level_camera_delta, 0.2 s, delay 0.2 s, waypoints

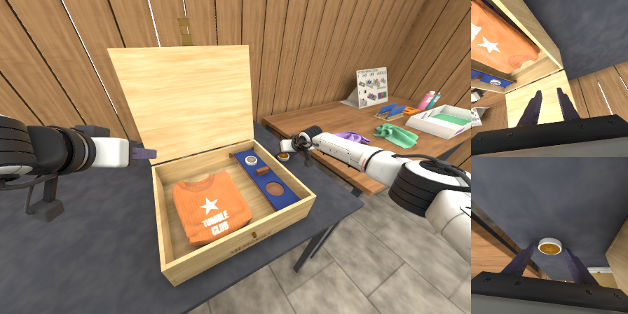R 241 474 631, -7 77 64, -100 -1 -9, 80. L -244 248 331, 3 62 79, -100 0 4, 39. Base. Head 0 38. Camera 1296, 0 62 79, 100 0 0

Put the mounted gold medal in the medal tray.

R500503502500500500495 L500500500500499500500 B500500500 E501500
